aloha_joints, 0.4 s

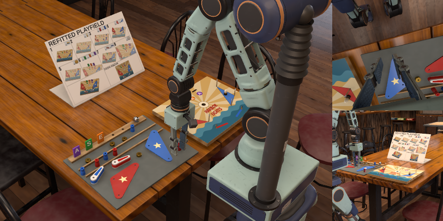R joints -10 24 -6 140 9 17 -3, 336 27 78, 0 0 -100, 0 100 0, 30. Torso joints 365. Base. Camera -446 907 1154, 55 -57 -61, -72 -69 0
[-0.174, 0.414, -0.097, 2.443, 0.153, 0.289, -0.058, 0.22, 0.365, 0.000, 0.000, 0.000]

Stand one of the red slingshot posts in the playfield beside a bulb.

[-0.080, 0.476, -0.121, 2.348, 0.186, 0.326, -0.200, 0.22, 0.365, 0.000, 0.000, 0.000]
